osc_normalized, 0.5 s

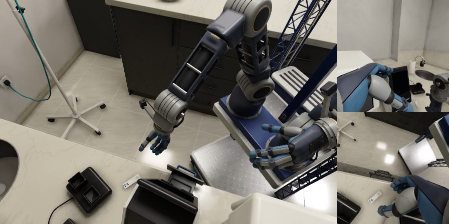R 707 -76 1043, 77 10 -63, -62 -10 -78, 54, tips 13 8 105, 18 74 105, 3 74 105, -10 76 102. L 509 136 1293, 52 -66 -54, -84 -50 -19, 81, tips 13 10 103, 18 -89 104, 3 -89 105, -11 -90 102. Camera 802 239 1722, -27 -51 -82, -89 45 2

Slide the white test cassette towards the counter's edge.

[0.298, 0.136, -0.402, 0.419, 0.179, -0.374, -0.40, 0.000, 0.004, 0.000, 0.000, -0.013, -0.002, 0.000, -0.008, 0.000, 0.000, 0.000, 0.000, 0.002, -0.001, -0.001, 0.000, 0.000, 0.000, -1.00, 0.000, 0.000, 0.000, 0.000, 0.000, 0.000, 0.000, 0.000, 0.000, 0.000, 0.000, 0.000]
